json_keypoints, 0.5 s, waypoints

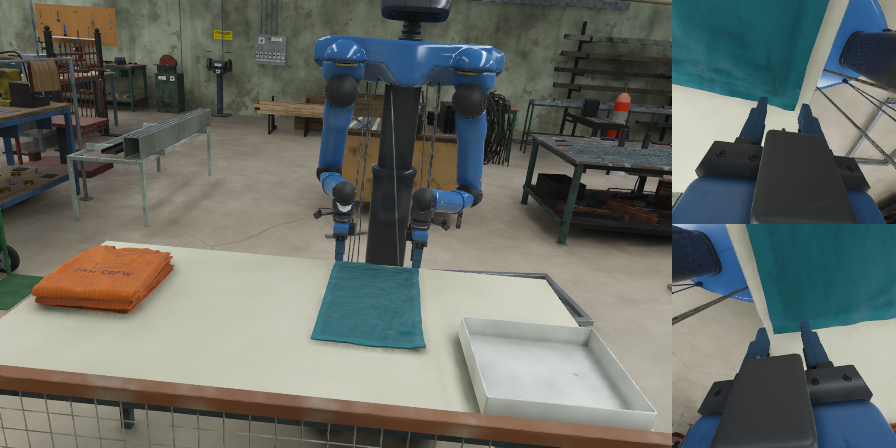R 238 -176 45, 0 0 -100, 100 -3 0, 46. L 248 85 47, 0 0 -100, -100 -2 0, 46. Base. Camera 1819 -109 736, -94 -5 -35, -8 99 6
{"right": {"points": [237.6, -175.9, 164.6, 205.1, -174.8, 44.4, 271.0, -176.6, 44.7]}, "left": {"points": [247.5, 84.9, 166.7, 214.7, 84.2, 46.7, 280.3, 85.2, 46.6]}, "base": [0.0, 0.0, 0.000]}

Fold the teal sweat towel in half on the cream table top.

{"right": {"points": [238.5, -174.6, 136.2, 205.6, -173.0, 16.2, 271.5, -175.5, 16.2]}, "left": {"points": [245.8, 82.4, 136.1, 213.0, 83.6, 16.1, 278.6, 80.9, 16.1]}, "base": [0.0, 0.1, 0.000]}
